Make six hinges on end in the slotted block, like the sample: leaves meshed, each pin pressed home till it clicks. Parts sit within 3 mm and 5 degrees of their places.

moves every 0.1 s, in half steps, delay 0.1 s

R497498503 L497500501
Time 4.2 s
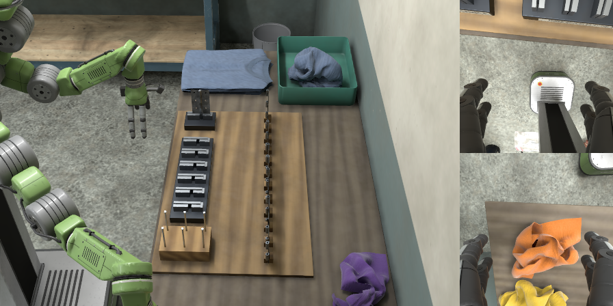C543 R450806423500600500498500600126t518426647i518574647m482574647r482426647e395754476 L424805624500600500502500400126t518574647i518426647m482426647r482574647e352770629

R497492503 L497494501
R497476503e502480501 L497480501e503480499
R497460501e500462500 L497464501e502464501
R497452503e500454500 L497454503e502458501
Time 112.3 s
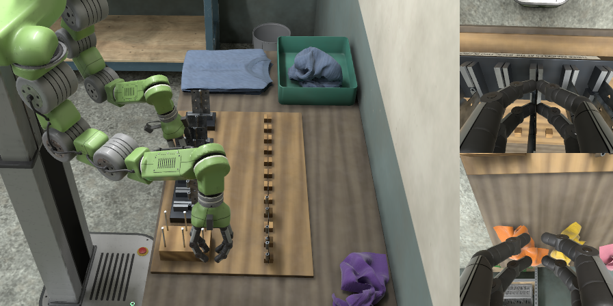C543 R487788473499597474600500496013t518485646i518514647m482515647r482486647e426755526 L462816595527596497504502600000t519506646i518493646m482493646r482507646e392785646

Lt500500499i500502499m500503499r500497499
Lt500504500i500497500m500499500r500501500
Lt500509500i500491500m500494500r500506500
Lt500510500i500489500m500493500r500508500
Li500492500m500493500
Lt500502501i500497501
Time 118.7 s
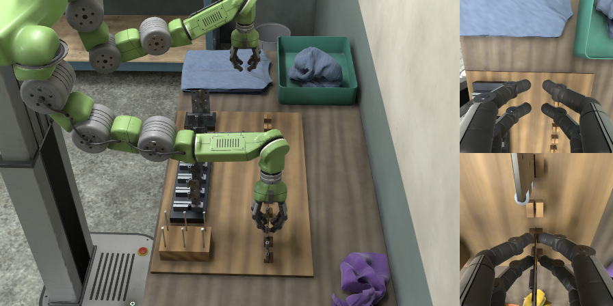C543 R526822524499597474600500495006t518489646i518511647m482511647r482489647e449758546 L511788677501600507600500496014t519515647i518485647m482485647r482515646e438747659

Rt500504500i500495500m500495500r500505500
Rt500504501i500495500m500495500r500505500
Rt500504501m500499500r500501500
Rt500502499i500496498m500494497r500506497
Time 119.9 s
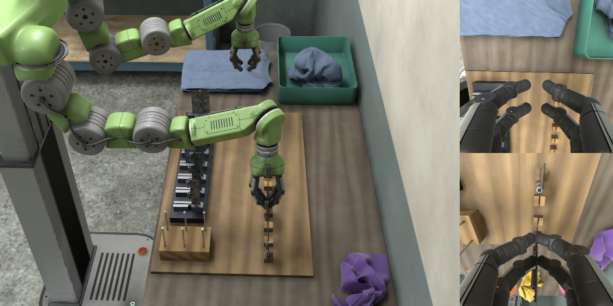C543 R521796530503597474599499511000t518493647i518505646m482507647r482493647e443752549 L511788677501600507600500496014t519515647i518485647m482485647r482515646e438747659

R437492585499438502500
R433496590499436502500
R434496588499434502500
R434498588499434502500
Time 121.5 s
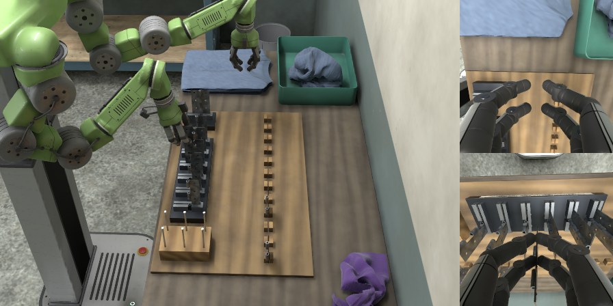C543 R458795585527596499504500600000t518492646i518505646m482507647r482493647e383772551 L511788677501600506600500496014t519515647i518485647m482485647r482515646e438746659

R483564476
R497560484
R500542494
R499518497
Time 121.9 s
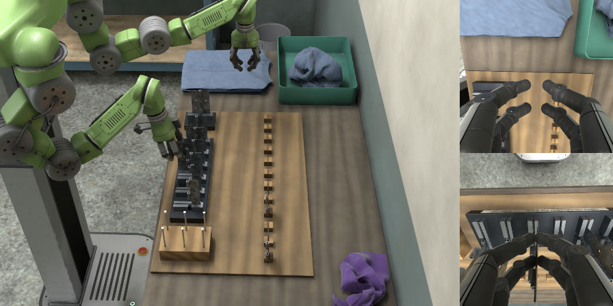C543 R456807582526597499504500600000t518492646i518505646m482507647r482493647e379777548 L512788677501600507600500496014t519515647i518485647m482485647r482515646e438746659

R496502499
hold
hold
hold
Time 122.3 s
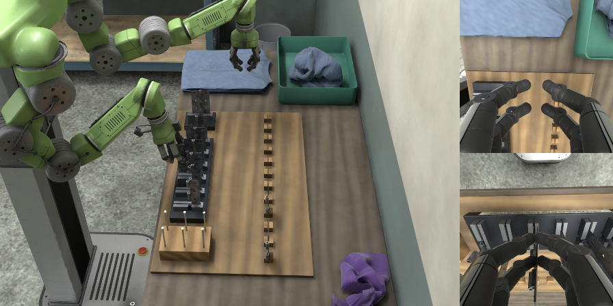C543 R456808582526597499504500600000t518492646i518505646m482507647r482493647e378778548 L511788677501600507600500496014t519515647i518485647m482485647r482515646e438746659

hold
hold
hold
hold
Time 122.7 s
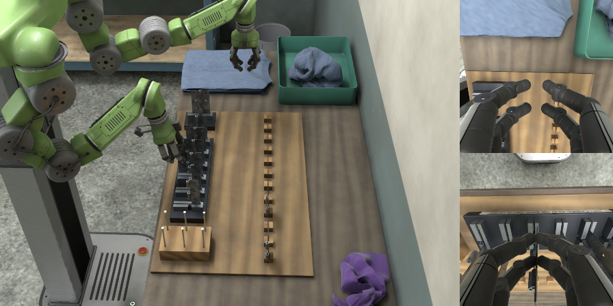C543 R456808582526597499504500600000t518492646i518505646m482507647r482493647e378778548 L511788677501600507600500496014t519515647i518485647m482485647r482515646e438746659

R497502497496502499500
R497504495494502498500
R498504493494502498500
R497504495
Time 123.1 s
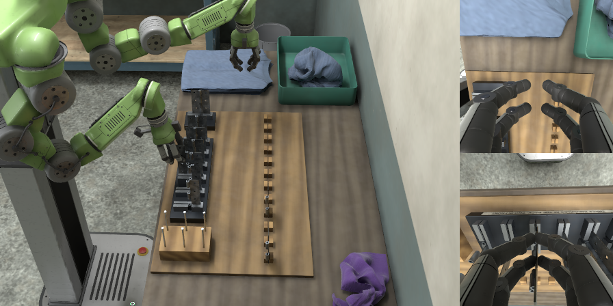C543 R456809581527596495505503600000t518492646i518505646m482507647r482493647e378778548 L511788677501600507600500496014t519515647i518485647m482485647r482515646e438746659

R499506497
R499508497
R499514497
R500518500
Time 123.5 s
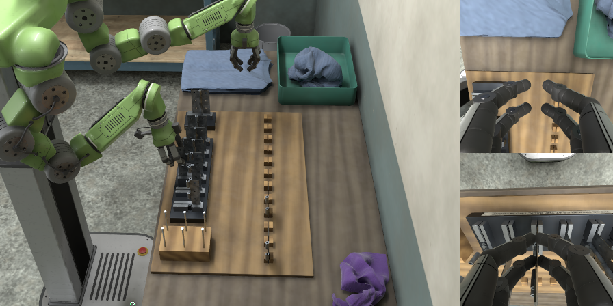C543 R456811581527596495505504600000t518492646i518505646m482507647r482493647e378779547 L511788677501600507600500496014t519515647i518485647m482485647r482515646e438746659

R502518501
R503516499
R505510497i500497498
R509504499t500502499
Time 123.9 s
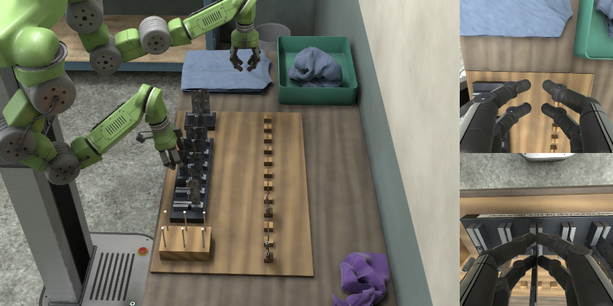C543 R457815581527596495505504600000t518492646i518505646m482507647r482493647e378781547 L511788677501600507600500496014t519515647i518485647m482485647r482515646e438746659

R511502499
R509500499
R509498499
R506498500e509508505 Le502498501
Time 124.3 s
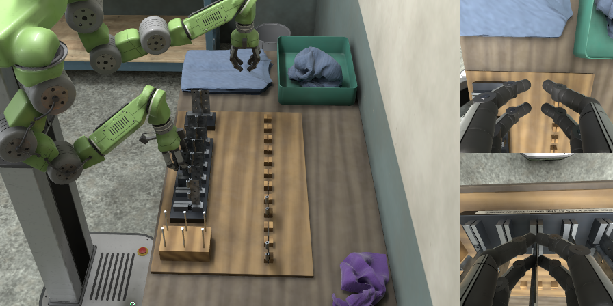C543 R460815581527596495505504600000t518493646i518506646m482507647r482493647e380781549 L511788677501600507600500496014t519515647i518485647m482485647r482515646e438746659

R503500499
R500502500
R498502499
hold
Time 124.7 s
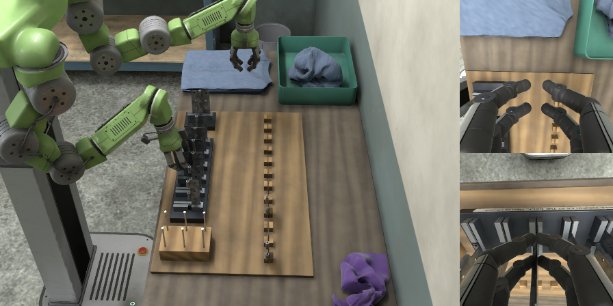C543 R461816581527596495505504600000t518493646i518506646m482507647r482493647e380782549 L511788677501600506600500496014t519515647i518485647m482485647r482515646e438746659

hold
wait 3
R499502497
hold
Rt500502499i500495498
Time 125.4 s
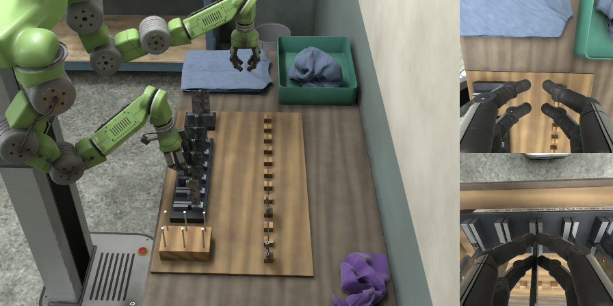C543 R461816580527596495505504600000t518493646i518506646m482507647r482494647e380782549 L511788677501600507600500496014t519515647i518485647m482485647r482515646e438746659

hold
R500500500
Ri500496499
Rt500500499i500499499m500497498r500503498
Rt500496500i500505500m500503499r500496499
Rt500493500i500509500m500507500r500492499
Rt500494501i500509501m500507501r500492500
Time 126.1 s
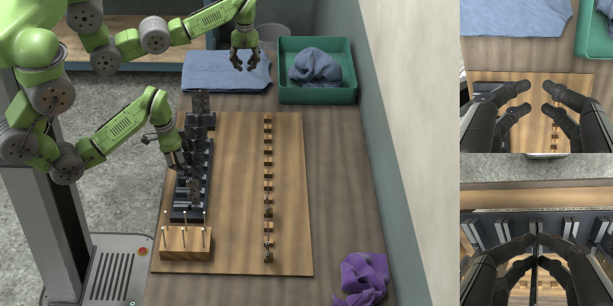C543 R461816581527596495505504600002t518490646i518508646m482509646r482491646e380782549 L511788677501600507600500496014t519515647i518485647m482485647r482515646e438746659

hold
R496496499
R496472499i500501500m500501500
R498446499
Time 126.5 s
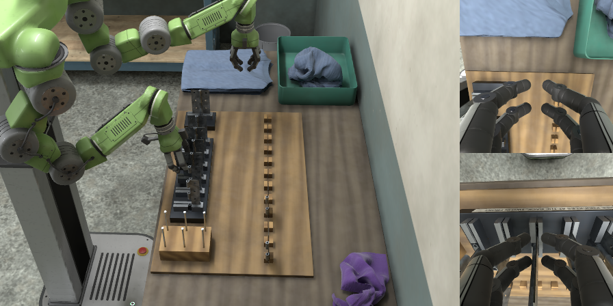C543 R461815580527596495505504600014t518485647i518515647m482515647r482485646e381782549 L511788677501600507600500496014t519515647i518485647m482485647r482515646e438746659

R498428499
R501418498500502500500
R515418492500510500500
R530432484500522500500
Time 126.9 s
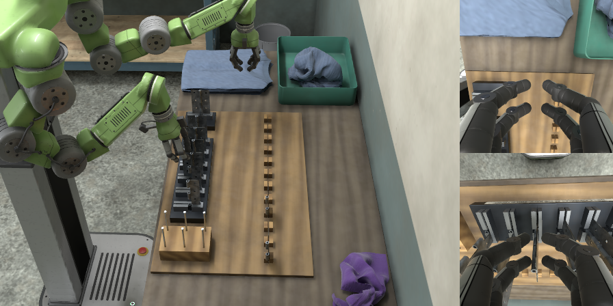C543 R461799580527596495507503600014t518485647i518515647m482515647r482485646e385773552 L511788677501600507600500496014t519515647i518485647m482485647r482515646e438746659

R556462476502540501500e553468523
R578490466503554499500
R589504463501560498500
R592506462501562498500
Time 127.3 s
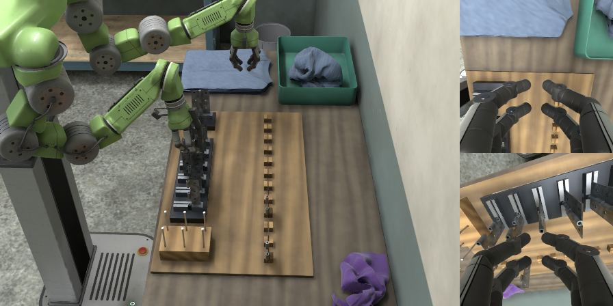C543 R475793574524596488538503592014t518485647i518515647m482515647r482485646e399767557 L511788677501600507600499496014t519515647i518485647m482485647r482515646e438746659

R590504462501562496500
R588504461501562496500
R590504462501562496500
R590506462501562496500
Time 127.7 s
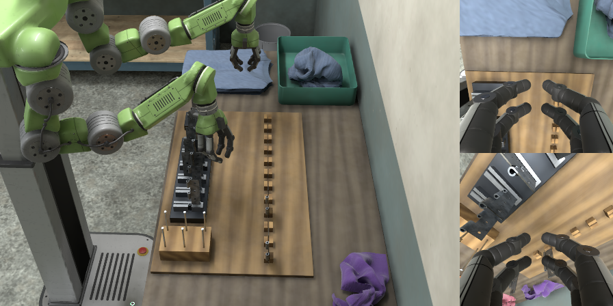C543 R495794566516596479575502566014t518485647i518515647m482515647r482485646e418760560 L511788677501600507600499496014t519515647i518485647m482485647r482515646e438746659

R592506462501562496500
R592504462501562496500
R588504461501560496500
R581504465501556496500
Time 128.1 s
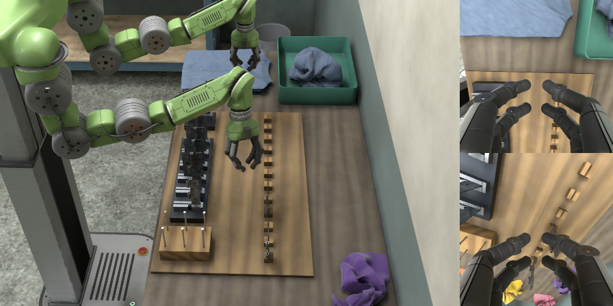C543 R514795558505597474597502524014t518485647i518515647m482515647r482485646e439749560 L511788677501600507600499496014t519515647i518485647m482485647r482515646e437746659

R564502472499544496500
R542502480499528496500
R520502492501514496500
R505500497
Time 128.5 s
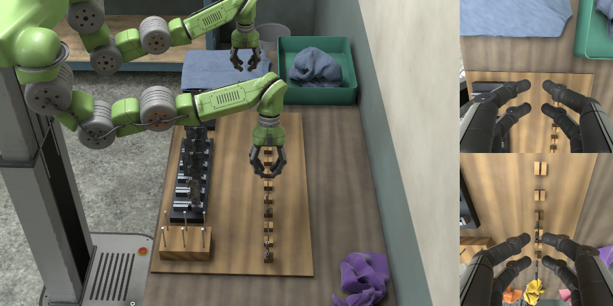C543 R527796552498596474600501496014t518485647i518515647m482515647r482485646e451741559 L512788677501600507600500496014t519515647i518485647m482485647r482515646e437746659

hold
hold
R498520499
R499542497
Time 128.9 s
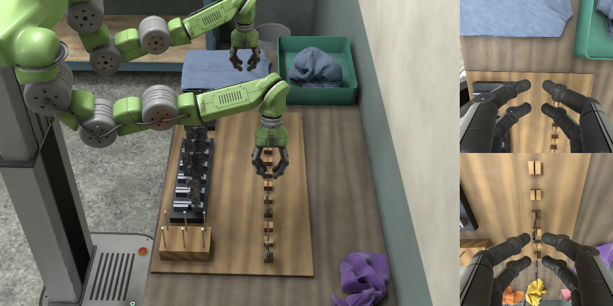C543 R527796552499597474600500495014t518485647i518515647m482515647r482485646e451742559 L511788677501600506600500496014t519515647i518485647m482485647r482515646e437746659

R497562497
R496572499
R496574499 L496498499
R498566499
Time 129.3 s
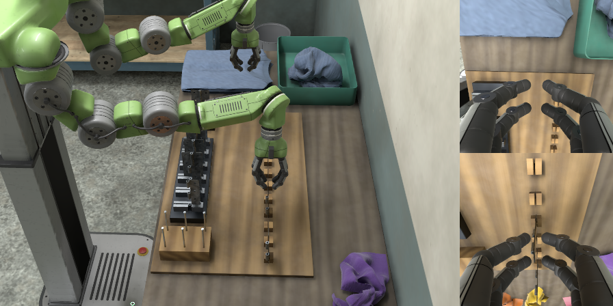C543 R527809552498597474600500495014t518485647i518515647m482515647r482485646e451748559 L511788677501600507600500496014t519515647i518485647m482485647r482515646e437746659

R498554499
R496538499
R496518499
hold
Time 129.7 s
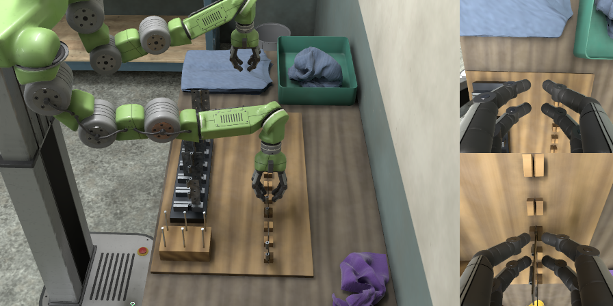C543 R527822552498597474600500495014t518485647i518515647m482515647r482485646e451753559 L511788678501600507600500496014t519515647i518485647m482485647r482515646e437746659

hold
hold
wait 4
Rt500506500i500495500m500495500r500505500
hold
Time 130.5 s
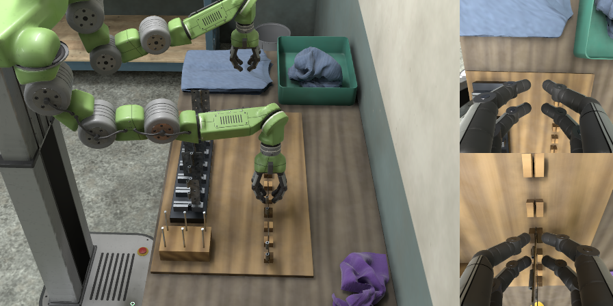C543 R527822552499597474600500495014t518485647i518515647m482515647r482485646e451753559 L511788677501600507600500496014t519515647i518485647m482485647r482515646e437746659

Rt500506500i500495500m500495500r500505500
R496498499t500506500i500495500m500494500r500505500
Rt500505500i500495500m500494500r500505500
Ri500495500m500495500r500505500
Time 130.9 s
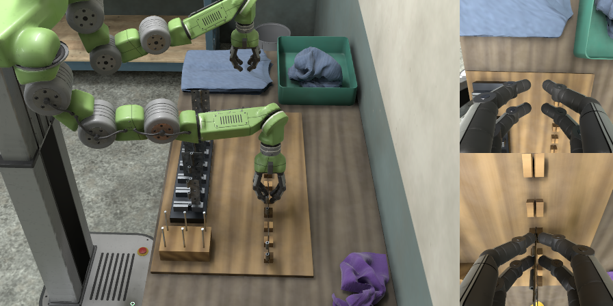C543 R527822552499597474600500495000t518494647i518509647m482508647r482491647e451753559 L511788677501600506600500496014t519515647i518485647m482485647r482515646e437746659

Rt500502499i500497499m500497499r500503499
Rt500504498i500495497m500495497r500505497
R496484499
R496456499
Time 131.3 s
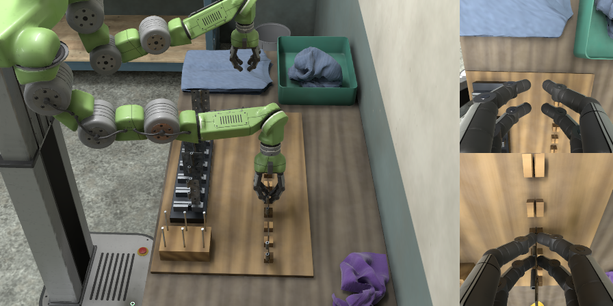C543 R527821552499597474600500495000t518495647i518507646m482507647r482492646e451753559 L511788677501600507600500496014t519515647i518485647m482485647r482515646e437746659

R496430499
R496412499m500495498e504468501
R489408503500492500500
R474416509500476500500
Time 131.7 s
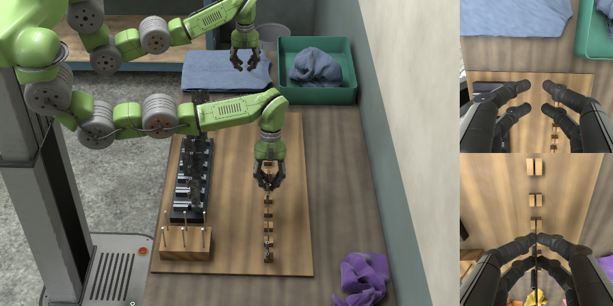C543 R527806552500597474600499496000t518495647i518508646m482507647r482492646e450749559 L511788677501600507600500496014t519515647i518485647m482485647r482515646e437746659

R456440513499460502500
R441468519499448502500
R433488525499440502500
R433496525499436502500
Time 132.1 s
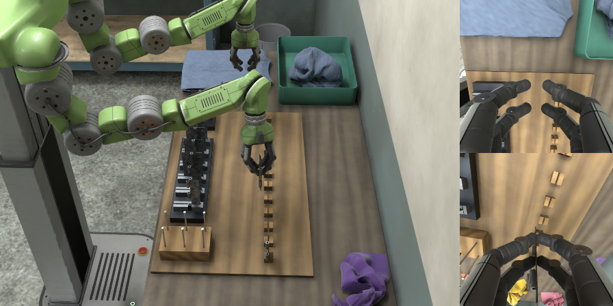C543 R516795557509597476594499533000t518495647i518508646m482507647r482492646e435753559 L511788678501600506600500496014t519515647i518485647m482485647r482515646e437746659

R433498525499436502500t500503498i500496498e431548499 Le504498499
R433498525499436502500
R433498525499436502500
R435496525499436502500
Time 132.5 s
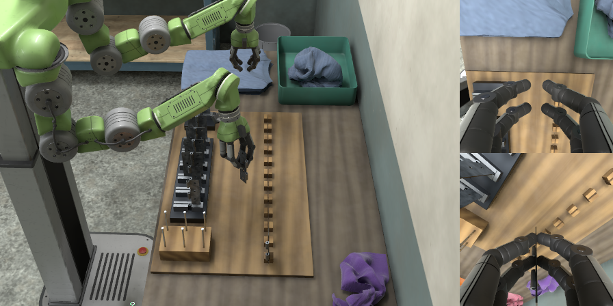C543 R504794562519596481573499569000t518495646i518508646m482507647r482492646e423760559 L511788677501600506600500496014t519515647i518485647m482485647r482515646e437746659

R434498523499436502500
R434498523499436502500t500502499
R425498524499438502500
R412498525501440503500
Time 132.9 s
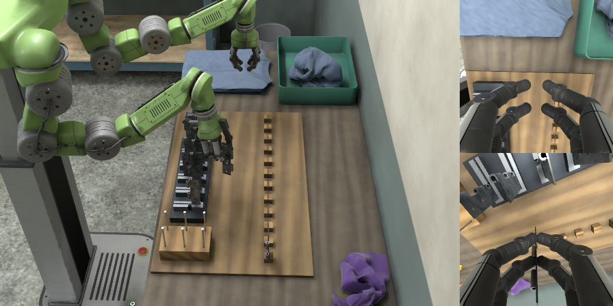C543 R488793568526596492528500596000t518495646i518508646m482507647r482492646e404767556 L511788677501600506600500496014t519515647i518485647m482485647r482515646e438746659

R402500519501452503500
R395500513499472502500
R391504505499488502500
R394510498
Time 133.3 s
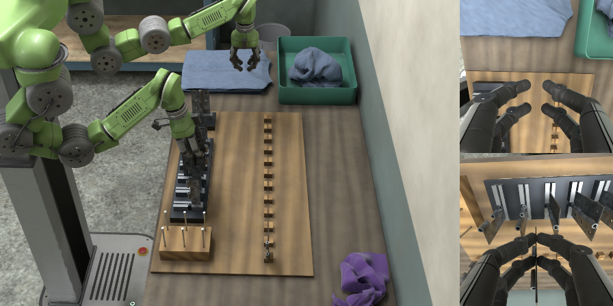C543 R469793571527596498505500600000t518495646i518508646m482507647r482492646e390769553 L511788677501600506600500496014t519515647i518485647m482485647r482515646e438746659

R416528488
R455552477501500503500
R485564476
R499560485
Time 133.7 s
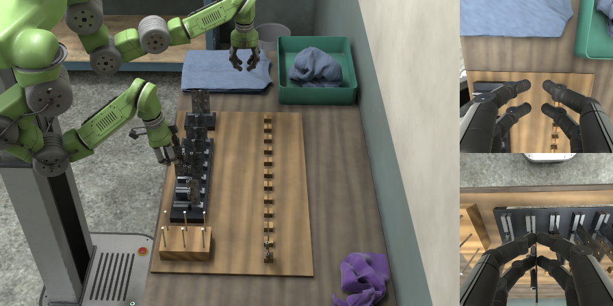C543 R455801568526596499504500600000t518495646i518508646m482507647r482492646e373772547 L511788677501600506600500496014t519515647i518485647m482485647r482515646e438746659

R501542492
R499518497
hold
hold
